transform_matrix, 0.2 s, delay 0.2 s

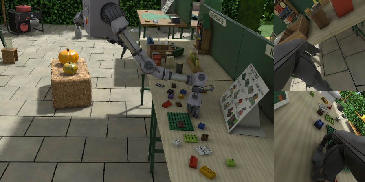R 438 -586 -3, -1 -1 -100, -60 -80 1, 15, tips 15 25 108, 23 66 109, 5 44 69, -11 40 61, -27 38 56. L 344 483 25, 0 0 -100, -100 0 0, 96, tips 15 12 123, 26 -105 124, 5 -106 125, -16 -106 122, -40 -102 103. Base. Camera -388 -1922 819, 30 86 -40, 95 -31 4
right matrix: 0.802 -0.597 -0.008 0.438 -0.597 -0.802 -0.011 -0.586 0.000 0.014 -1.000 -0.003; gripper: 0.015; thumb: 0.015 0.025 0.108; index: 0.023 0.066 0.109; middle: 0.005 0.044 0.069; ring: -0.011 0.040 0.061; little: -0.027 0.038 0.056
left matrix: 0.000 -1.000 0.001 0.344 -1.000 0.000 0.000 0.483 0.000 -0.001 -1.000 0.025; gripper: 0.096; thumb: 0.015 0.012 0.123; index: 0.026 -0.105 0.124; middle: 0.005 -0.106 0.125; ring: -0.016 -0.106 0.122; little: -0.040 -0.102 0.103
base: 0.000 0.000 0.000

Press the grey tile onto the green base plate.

right matrix: 0.802 -0.597 -0.010 0.438 -0.597 -0.802 -0.011 -0.586 -0.001 0.015 -1.000 -0.002; gripper: 0.000; thumb: 0.016 0.030 0.107; index: 0.022 0.060 0.107; middle: 0.005 0.044 0.064; ring: -0.011 0.040 0.058; little: -0.027 0.038 0.053
left matrix: 0.000 -1.000 0.001 0.344 -1.000 0.000 0.000 0.484 0.000 -0.001 -1.000 0.025
